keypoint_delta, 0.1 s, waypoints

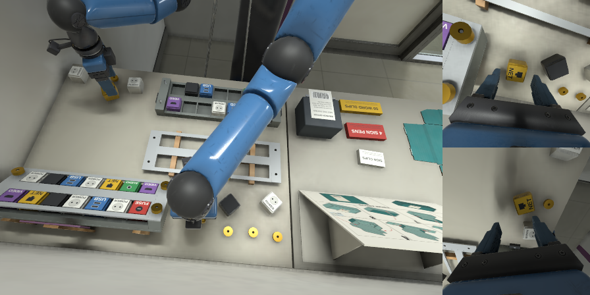R -313 558 461, 1 100 0, -26 0 97, 66. L -29 582 75, 0 100 0, 100 0 0, 66. Base. Camera 644, 5 91 41, 100 -6 0

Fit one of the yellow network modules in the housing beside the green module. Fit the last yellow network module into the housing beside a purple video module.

R476515514507501502490500497 L502499500498501500498501500 B500500500
